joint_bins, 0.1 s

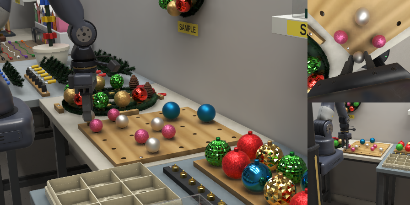R joints 8 29 126 0 25 16, 322 -37 30, 0 0 -100, -39 -92 0, 34. Torso joints 474. Base. Camera -32 -1342 423, 37 89 -26, 92 -40 -4

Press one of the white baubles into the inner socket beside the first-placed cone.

123 119 123 128 142 133 71 128 128 128 128
